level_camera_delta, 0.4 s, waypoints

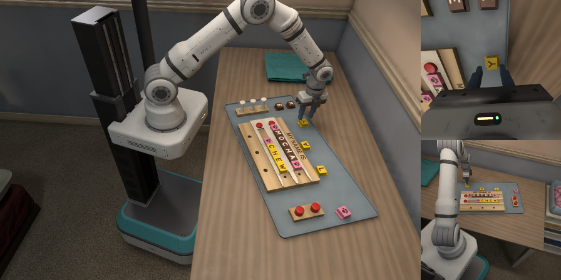R 411 768 903, -1 100 0, 97 1 25, 39. Base. Camera 826, 0 71 70, 100 -1 0

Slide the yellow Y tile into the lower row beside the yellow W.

R501502503500500500500 B500500500
